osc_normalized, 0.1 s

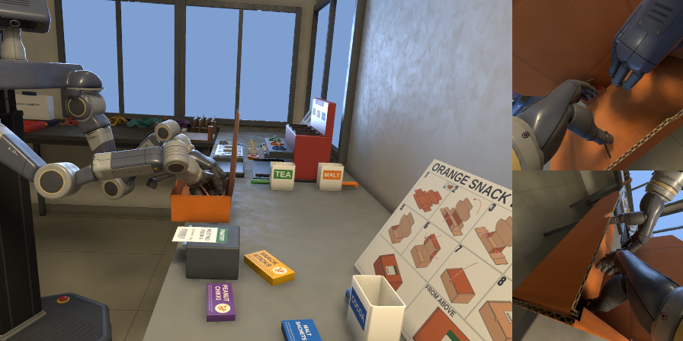R 608 170 799, 44 26 -86, -46 89 4, 69, tips 15 5 125, 21 89 125, 4 89 125, -13 89 122, -27 91 109. L 535 276 815, 16 3 -99, -95 -26 -16, 89, tips 14 5 124, 21 -99 125, 4 -99 125, -12 -99 122, -28 -99 105. Base. Camera 1125 -782 1204, -35 90 -25, 92 38 6

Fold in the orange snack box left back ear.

[0.000, 0.000, 0.000, 0.000, 0.000, 0.000, -0.47, -0.007, -0.004, 0.004, 0.000, 0.000, 0.000, 0.000, 0.000, 0.000, 0.000, 0.000, 0.000, 0.000, 0.000, 0.000, -0.104, 0.063, 0.000, -0.034, -0.010, -0.111, -0.86, 0.000, 0.000, 0.000, 0.000, 0.000, 0.000, 0.000, 0.000, 0.000, 0.000, 0.000, 0.000, 0.000, 0.000, 0.000, 0.000, 0.000, 0.000]
